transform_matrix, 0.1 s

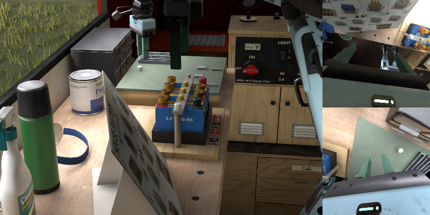R 587 -281 153, 0 1 -100, 56 -83 -1, 32. L 375 339 345, 0 0 -100, 0 -100 0, 110. Base. Camera 228 1389 669, 16 -91 -39, -99 -17 -2
right matrix: 0.829 0.559 0.002 0.587 0.559 -0.829 0.013 -0.281 0.009 -0.010 -1.000 0.153; gripper: 0.032
left matrix: 1.000 0.001 -0.002 0.375 0.001 -1.000 -0.001 0.339 -0.002 0.001 -1.000 0.345; gripper: 0.110
base: 0.000 0.000 0.000

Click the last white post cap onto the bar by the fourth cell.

right matrix: 0.860 0.511 0.012 0.611 0.511 -0.860 0.011 -0.336 0.016 -0.003 -1.000 0.141
